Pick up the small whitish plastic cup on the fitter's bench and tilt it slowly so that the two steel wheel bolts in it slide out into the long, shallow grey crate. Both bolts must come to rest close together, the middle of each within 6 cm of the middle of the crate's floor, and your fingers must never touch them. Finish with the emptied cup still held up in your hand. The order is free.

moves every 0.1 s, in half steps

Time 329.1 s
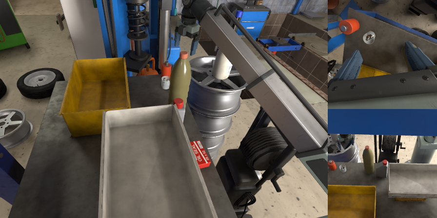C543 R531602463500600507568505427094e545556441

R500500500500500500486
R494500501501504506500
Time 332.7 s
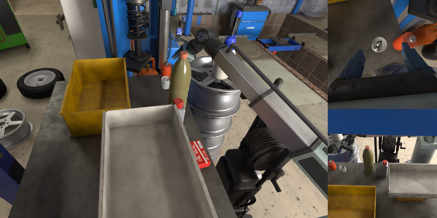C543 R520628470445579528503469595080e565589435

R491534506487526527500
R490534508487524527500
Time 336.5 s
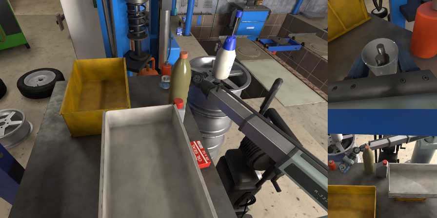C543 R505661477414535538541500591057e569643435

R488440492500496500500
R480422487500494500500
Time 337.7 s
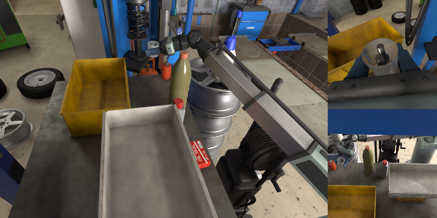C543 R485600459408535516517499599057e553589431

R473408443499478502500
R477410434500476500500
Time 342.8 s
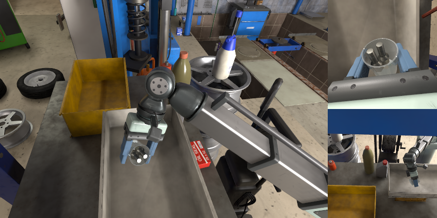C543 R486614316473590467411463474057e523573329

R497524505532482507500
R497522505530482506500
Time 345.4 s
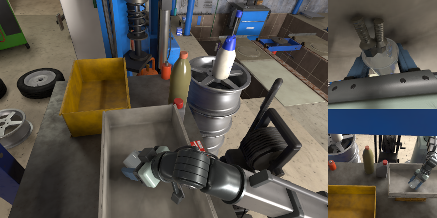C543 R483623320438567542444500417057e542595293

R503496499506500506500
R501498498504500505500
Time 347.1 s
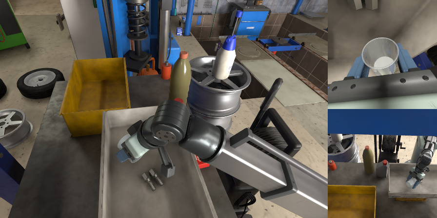C543 R481614324456587522435486426056e528576307

R504482493467514488500
R503482492467514488500
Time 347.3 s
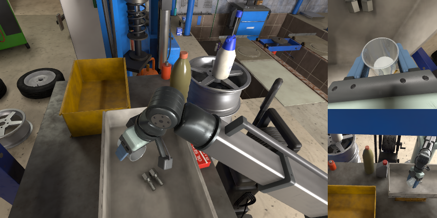C543 R481612324461591513430480431056e525572312

R502484489466514489500
R504484491468516490500
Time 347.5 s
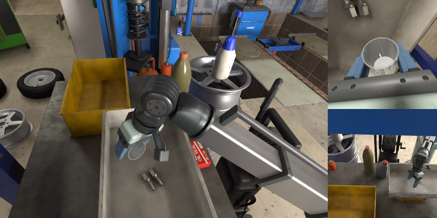C543 R481611323465594503426475438056e523569316

R503484492468516490500
R501486491467516492500
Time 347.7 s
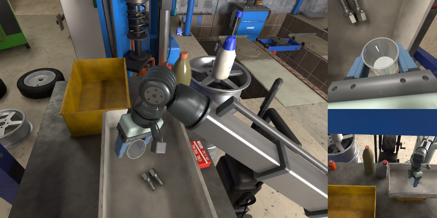C543 R482609322469595494421470446056e521566320

R501488491468516493500
R503486492468518493500
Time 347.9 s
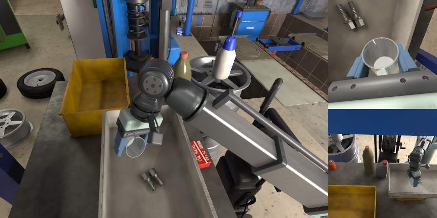C543 R482607321470594484417467455056e520565324

R501486491467518492500
R500488493468518493500
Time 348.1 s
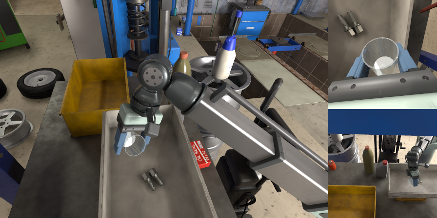C543 R482606320472592474413464466056e519565328

R500488493468518493500
R501488491467518495500
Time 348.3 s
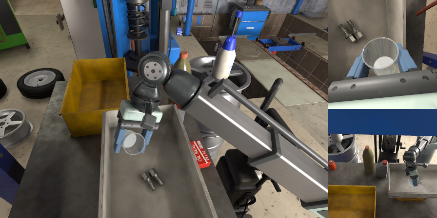C543 R482604319472590465410463477056e519565332

R500488493467518495500
R500488493468518493500
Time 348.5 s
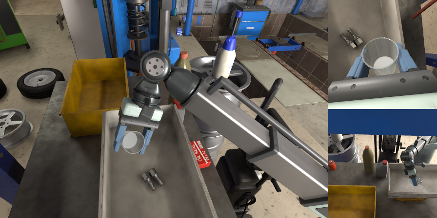C543 R482603318471585456408463488056e520566336

R499488494468518493500
R499490494467520495500
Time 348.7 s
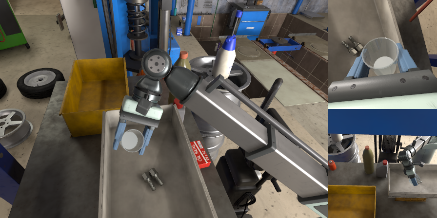C543 R482602317470580448406465499056e520567339

R499490494467520495500
R499490494470518494500
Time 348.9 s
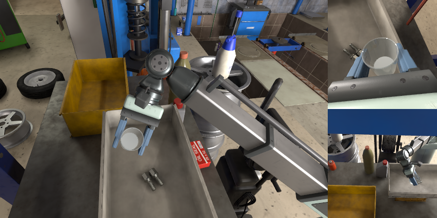C543 R482601316467574441406467510056e521570342

R498490496468518493500
R498490496467518495500
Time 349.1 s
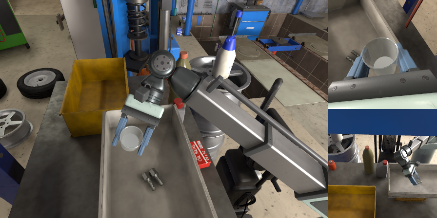C543 R482600316465567435406472521056e523572345

R498490496469518496500
R498490496470520494500
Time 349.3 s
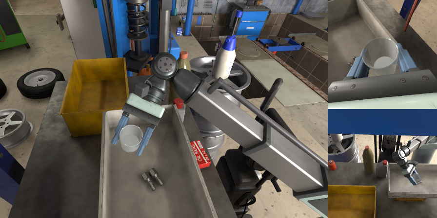C543 R481599316461560430408476531056e524575347

R498490496468520493500
R499490497467518495500
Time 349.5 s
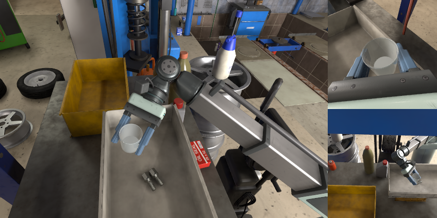C543 R481597315457552426410483540056e526578348

R498492499470518494500
R497492498472518495500
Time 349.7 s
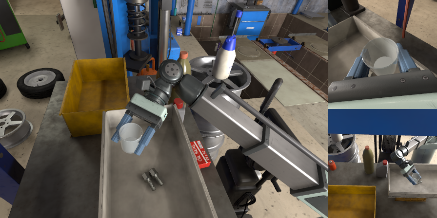C543 R481597315453544424413490548056e529581349

R497492498476514496500
R498494499482510498500
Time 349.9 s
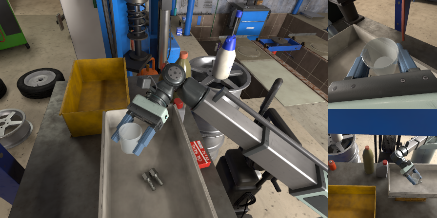C543 R481596315449538422416497553056e530584350

R499496502489506498500
R499500502496504499500
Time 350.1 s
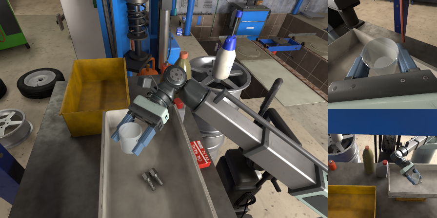C543 R481595315448535422417500556056e531585350

R500500500
hold
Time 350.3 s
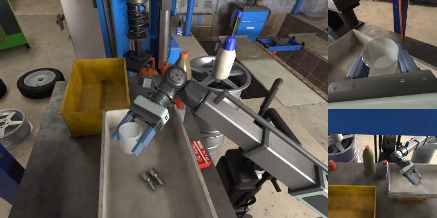C543 R481595315447534422417500556056e532586350

hold
hold
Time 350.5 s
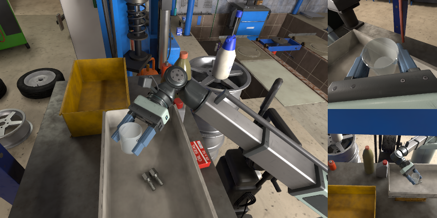C543 R481595315447534422417500556056e532586349

hold
hold
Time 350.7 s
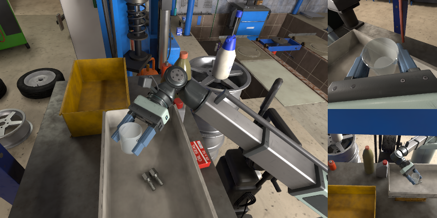C543 R481595315447534422417500556056e532585350

hold
hold
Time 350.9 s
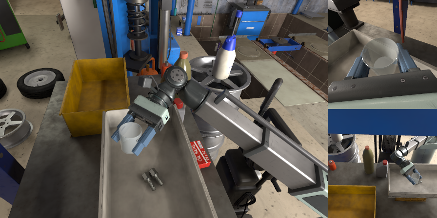C543 R481595315447534422417500556056e532585350

hold
hold
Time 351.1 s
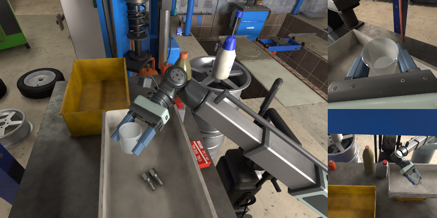C543 R481595315447534422417500556056e532585350

done
